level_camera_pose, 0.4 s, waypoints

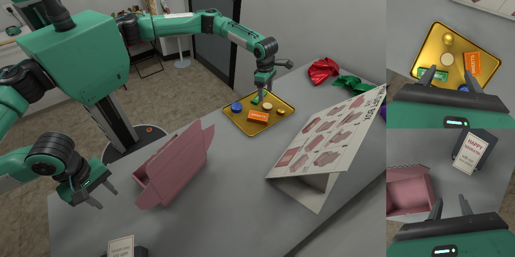R -299 514 186, 14 98 -11, -65 1 -76, 41. L 279 596 674, 16 98 -14, -64 -1 -76, 73. Base. Camera 695, -7 77 63, 100 9 0
R425628296514598489435501424041 L570649418516598486436499424073 B500500500

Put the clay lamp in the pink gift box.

R425629296 L572649420516598486436500423073
